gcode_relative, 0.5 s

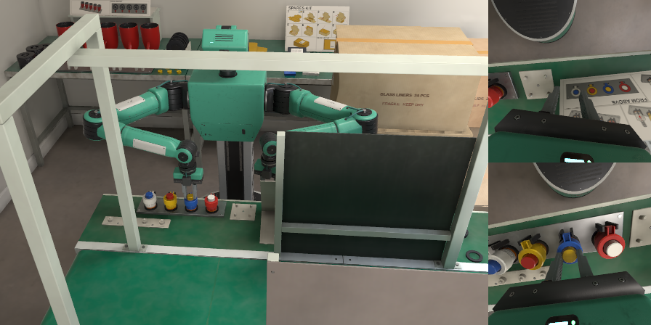R 468 -113 83, 1 -1 -100, 0 100 -1, 28. L 442 203 113, 0 0 -100, 25 97 0, 40. Base. Camera 1988 273 1293, -82 -9 -56, -10 100 -2

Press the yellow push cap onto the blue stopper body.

T1 G91 G1 X-0.5 Y0.4 Z2.6 A0.0 B0.1 C0.0 S39.9
